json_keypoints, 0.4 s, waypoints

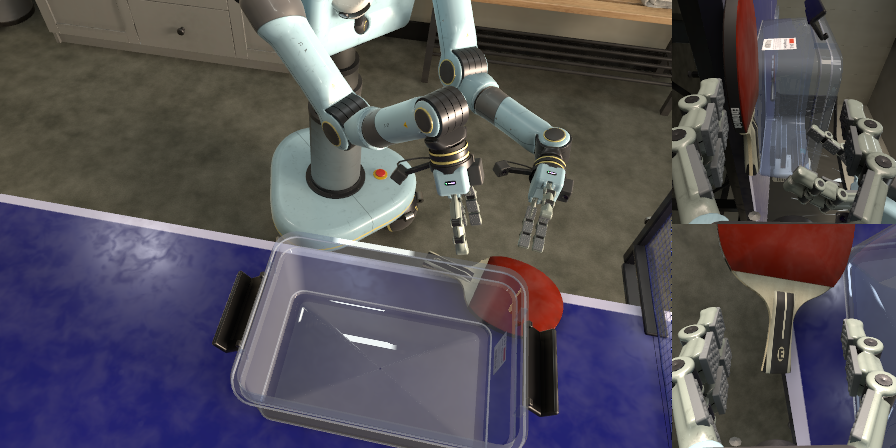R 689 -183 90, 50 0 -87, 58 -74 33, 80. L 738 -43 57, 60 -80 0, 0 0 100, 80. Camera 1049 -696 885, -51 34 -79, 55 84 1
{"right": {"points": [628.6, -183.1, 194.0, 659.7, -146.1, 73.4, 717.4, -220.0, 106.7]}, "left": {"points": [665.7, 52.7, 57.0, 738.0, -43.3, 106.5, 737.7, -43.0, 6.5]}}

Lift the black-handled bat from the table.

{"right": {"points": [628.7, -182.9, 192.7, 659.8, -145.8, 72.2, 717.5, -219.8, 105.4]}, "left": {"points": [665.3, 52.0, 30.4, 737.6, -43.9, 80.1, 737.4, -43.7, -19.9]}}
